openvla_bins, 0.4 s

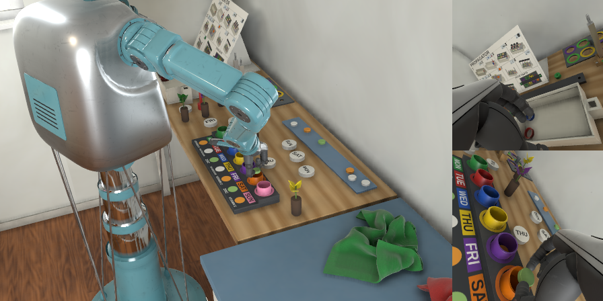R 93 67 1663, 8 85 52, 55 -47 69, 10, tips 18 28 107, 18 63 108, 6 44 69. L -293 -408 2137, 8 85 52, -66 43 -62, 47, tips 15 -16 125, 21 -78 126, 4 -78 126. Base. Camera 983, -8 -85 -52

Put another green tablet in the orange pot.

128 132 131 128 128 128 24 128 127 129 128 131 129 128 128 128 128 128 128 128 128 128 125 128 128 128 128 128 128 128 128 128 128 128 128
